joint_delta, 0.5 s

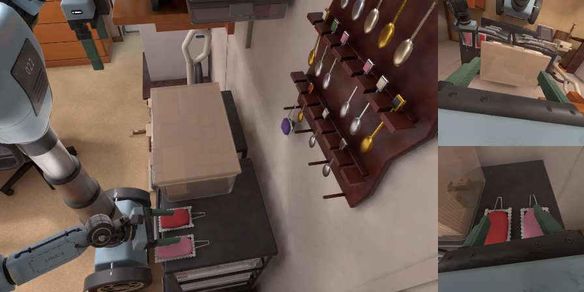R joints -26 32 -11 116 -14 -26 -144, 380 -284 61, 88 9 -46, 14 -99 8, 83. L joints 129 10 -86 98 129 -94 91, 290 -30 521, 0 0 -100, 0 100 0, 110. Torso joints 537. Camera 454 -597 866, 12 59 -80, 99 -17 2

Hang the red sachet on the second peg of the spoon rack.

R467441453630524222485500 L500500500500500500500500
